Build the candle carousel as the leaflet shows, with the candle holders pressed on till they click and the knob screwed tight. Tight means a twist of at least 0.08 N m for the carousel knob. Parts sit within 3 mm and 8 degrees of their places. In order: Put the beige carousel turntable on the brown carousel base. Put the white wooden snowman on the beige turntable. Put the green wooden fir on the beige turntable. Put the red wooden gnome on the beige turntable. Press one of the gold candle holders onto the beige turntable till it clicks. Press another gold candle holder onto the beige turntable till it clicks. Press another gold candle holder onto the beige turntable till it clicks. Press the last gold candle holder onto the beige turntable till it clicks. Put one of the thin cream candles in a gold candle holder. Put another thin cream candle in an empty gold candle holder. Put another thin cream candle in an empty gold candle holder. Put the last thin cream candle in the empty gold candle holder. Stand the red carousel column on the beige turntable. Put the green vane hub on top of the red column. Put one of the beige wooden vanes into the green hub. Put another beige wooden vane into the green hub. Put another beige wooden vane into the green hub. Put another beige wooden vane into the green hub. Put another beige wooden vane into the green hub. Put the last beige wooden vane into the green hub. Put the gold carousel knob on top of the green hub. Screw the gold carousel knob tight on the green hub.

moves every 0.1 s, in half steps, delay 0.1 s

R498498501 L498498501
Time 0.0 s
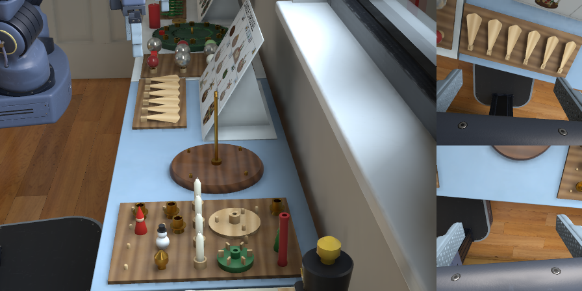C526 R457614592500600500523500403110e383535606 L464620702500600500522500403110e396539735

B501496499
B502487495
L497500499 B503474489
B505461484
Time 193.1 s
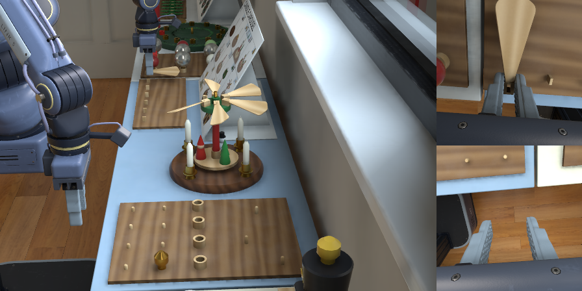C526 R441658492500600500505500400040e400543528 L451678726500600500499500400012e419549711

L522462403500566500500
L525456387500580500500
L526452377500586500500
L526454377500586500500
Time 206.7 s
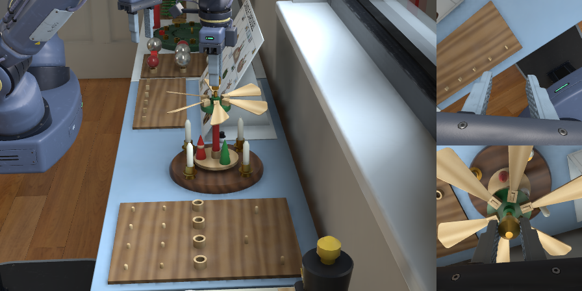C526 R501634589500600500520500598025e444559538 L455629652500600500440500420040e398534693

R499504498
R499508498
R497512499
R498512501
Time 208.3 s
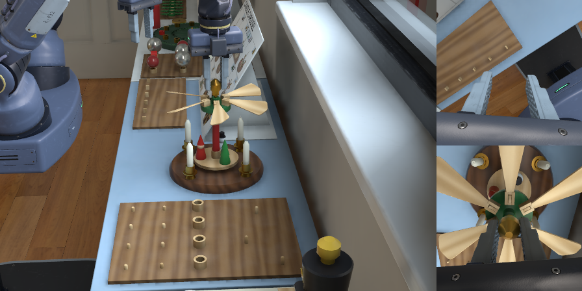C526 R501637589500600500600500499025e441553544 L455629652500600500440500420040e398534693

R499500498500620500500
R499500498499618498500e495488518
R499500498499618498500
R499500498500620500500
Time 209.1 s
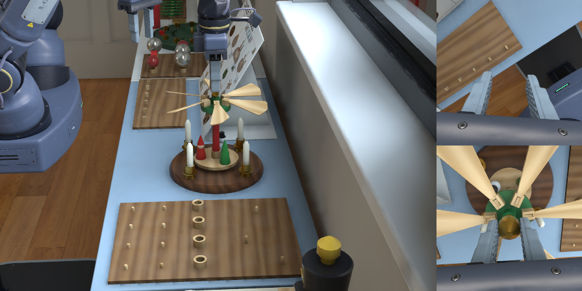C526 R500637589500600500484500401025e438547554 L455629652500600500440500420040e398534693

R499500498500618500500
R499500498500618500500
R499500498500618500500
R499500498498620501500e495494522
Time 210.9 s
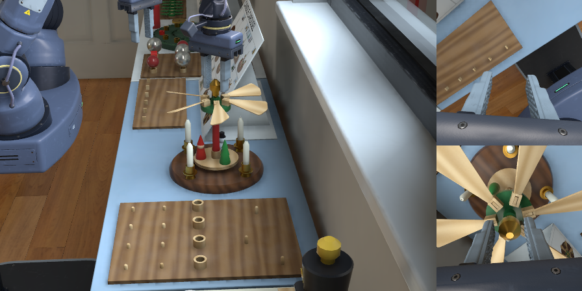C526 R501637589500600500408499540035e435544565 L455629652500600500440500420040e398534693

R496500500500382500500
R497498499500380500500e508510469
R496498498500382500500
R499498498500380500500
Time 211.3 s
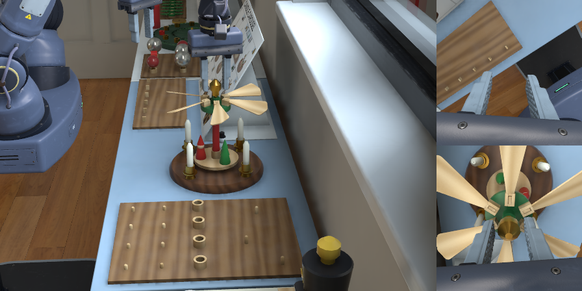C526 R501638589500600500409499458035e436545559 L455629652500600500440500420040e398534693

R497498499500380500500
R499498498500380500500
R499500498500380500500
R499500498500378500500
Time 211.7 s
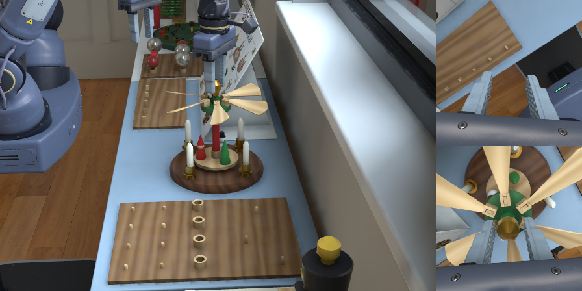C526 R501637589500600500473500404035e438547554 L455629652500600500440500420040e398534693

R497498499500380500500
R498498501500380500500e511516472
R498500501500382500500
R500500500500382500500
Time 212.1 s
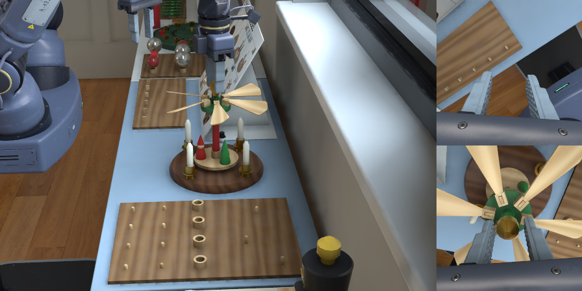C526 R501637589500600500556500417035e440550549 L455629652500600500440500420040e398534693

R500498500500382500500
R500498500500382500500
R498498501500382500500
R498500501500380500500
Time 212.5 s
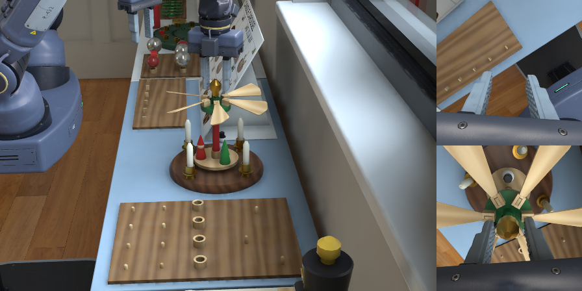C526 R501637589500600500599500487035e441553544 L455629652500600500440500420040e398534693

R498500501500380500500e513522475
R497500499500380500500
R498498501500382500500
R498498501500382500500
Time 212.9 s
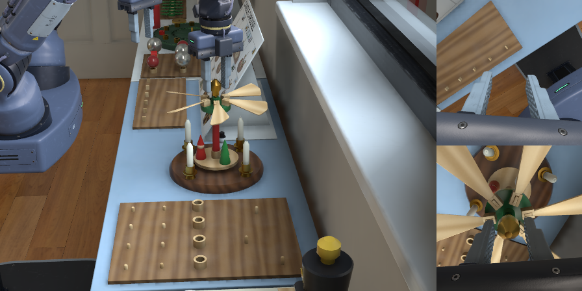C526 R501638589500600500574500567035e444558540 L455629652500600500440500420040e398534693

R498498501502390499483
R497500499500430500500
hold
hold
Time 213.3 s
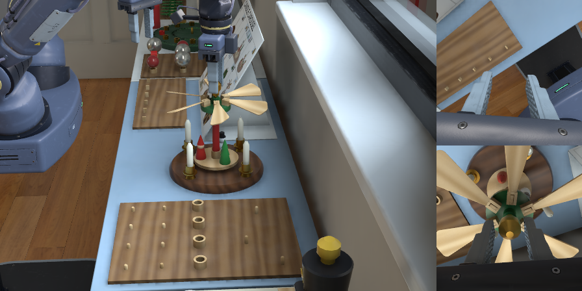C526 R501638589500600500520500598027e445560538 L455629652500600500440500420040e398534693

hold
hold
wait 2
R497498499500546500500
R497498499500592500500e493488512
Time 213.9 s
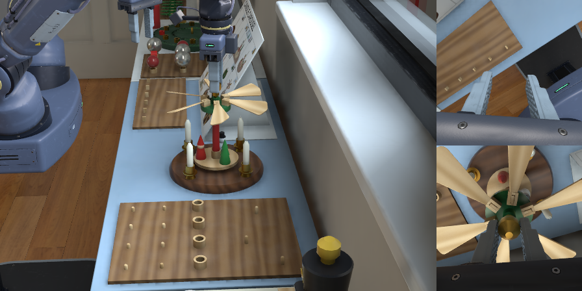C526 R501638589500600500523500597025e445559538 L455629652500600500440500420040e398534693

R497498499500616500500
R497498499500618500500
R497498499500618500500
R497498499500618500500
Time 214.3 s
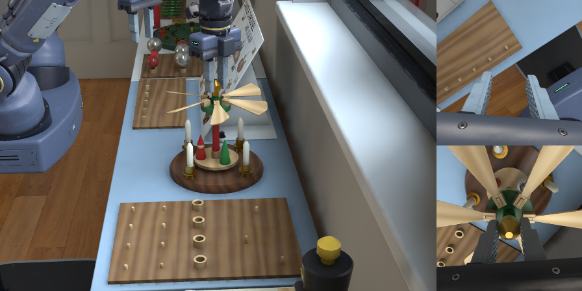C526 R501638589500600500587500549025e442555542 L455629652500600500440500420040e398534693

R499498498500620500500
R499498498500620500500e493486519
R499498498500620500500
R499498498500618500500
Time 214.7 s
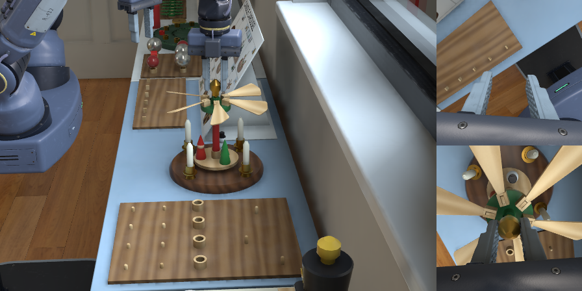C526 R501638589500600501594500467025e440552546 L455629652500600500440500420040e398534693

R499498498500618500500
R499498498498620501500
R499498498498618501500
R499498498500618500500
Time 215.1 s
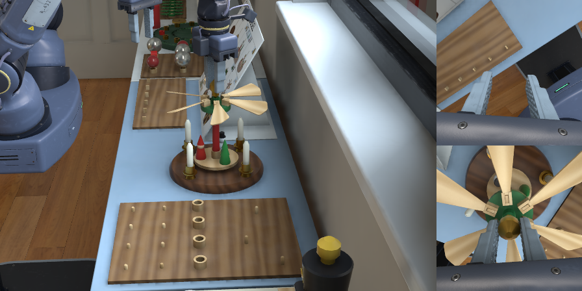C526 R500638589500600500536500407025e439549552 L455629652500600500440500420040e398534693

R499498498499618498500e495490518
R499498498499620498500
R499498498500618500500
R499498498500620500500
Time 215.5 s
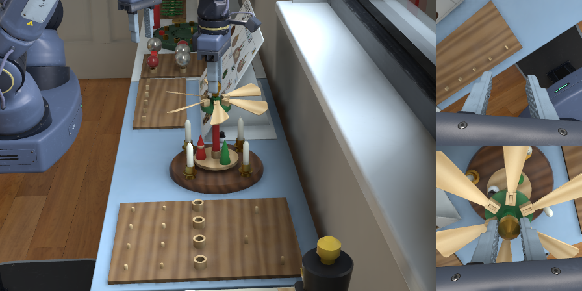C526 R500638589500600500454500411025e437546556 L455629652500600500440500420040e398534693

R499498498500620500500
R499498498498620501500
R499498498498620501500
R498498497500618500500
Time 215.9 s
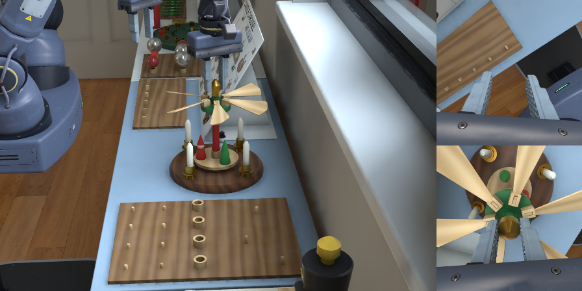C526 R501638590500600500403500477025e436545562 L455629652500600500440500420040e398534693

R498498497500620500500
R498498497498612501514
R498498497498572501510
hold
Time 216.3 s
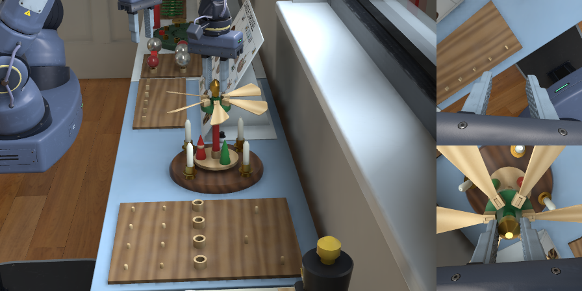C526 R501638590500600501416500554025e434543567 L455629652500600500440500420040e398534693

hold
hold
hold
hold
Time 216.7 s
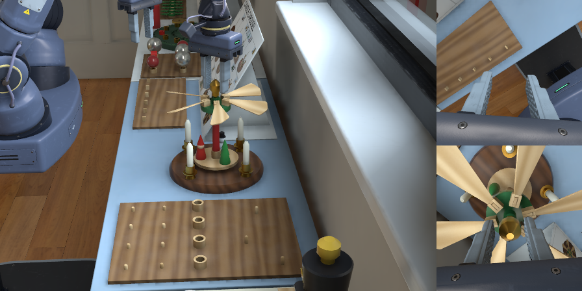C526 R501638589500600500418500558035e434543567 L455629652500600500440500420040e398534693

hold
hold
R498498501500456500500e505504482
R497498499500408500500
R497498499500384500500
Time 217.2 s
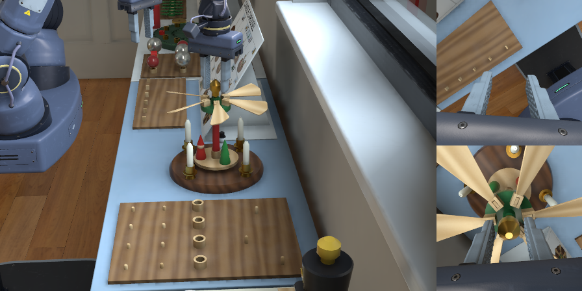C526 R501638589499600500405499530035e435544564 L455629652500600500440500420040e398534693

R497498499500382500500
R497498499500380500500
R497498499500378500500
R497500499500382500500
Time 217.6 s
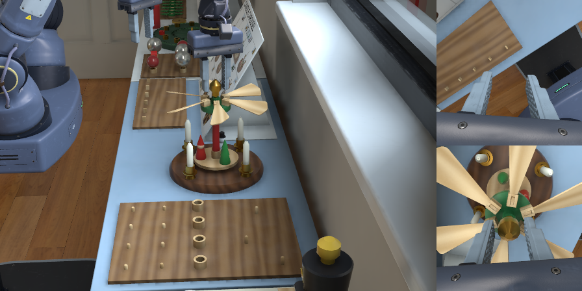C526 R501638589500600500415499448035e437545559 L455629652500600500440500420040e398534693

R497500499500380500500
R499498498500380500500
R499498498500382500500e510516470
R499498498500382500500
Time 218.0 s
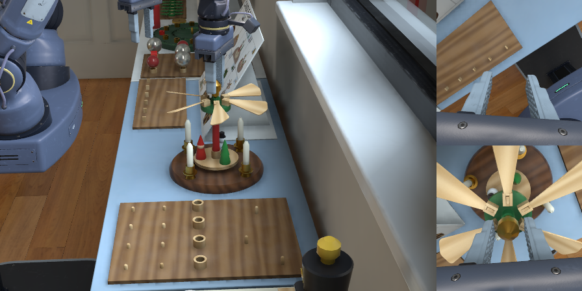C526 R501638589500600500484500401035e438547554 L455629652500600500440500420040e398534693

R499500498500382500500
R498498501500380500500
R498500501500382500500
R500500500500380500500
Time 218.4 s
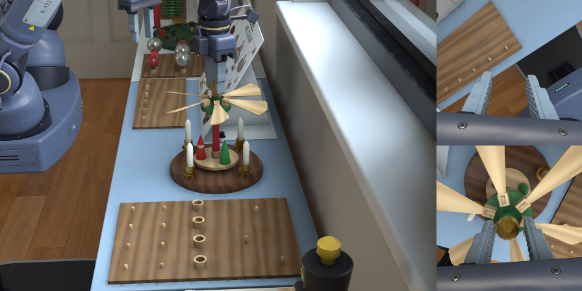C526 R501638589500600500564500423035e439550549 L455629652500600500440500420040e398534693

R499500498500380500500
R498498501500380500500
R498498501500382500500
R498498501500380500500e514522474
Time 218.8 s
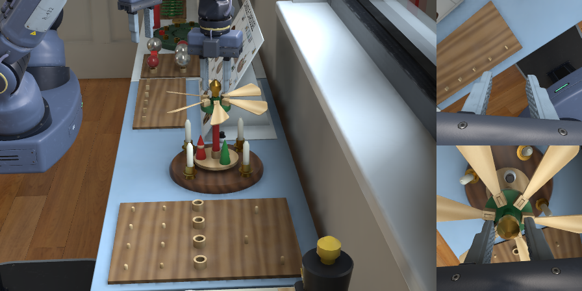C526 R501638589500600500600500497035e441553545 L455629652500600500440500420040e398534693

R498498501500380500500
R498498501500378500500
R498500501500380500500
R498500501500380500500
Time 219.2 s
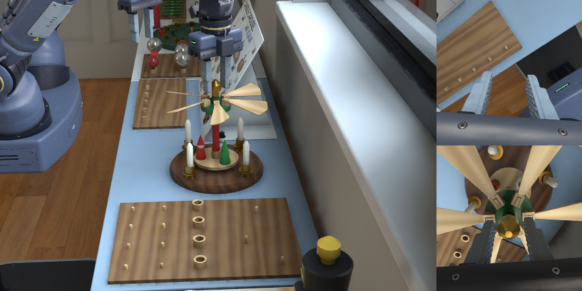C526 R501638589500600500568500574035e444558540 L455629652500600500440500420040e398534693

R498498501499388498483
R497498499500428500500
R497498499500472500500
hold
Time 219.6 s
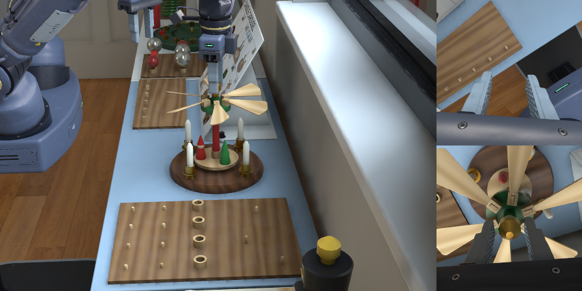C526 R501638589500600500520500598029e445560538 L455629652500600500440500420040e398534693

hold
R497498499
hold
R497498499500500500493
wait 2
R497498499500546500500e499498503
R497498499500592500500
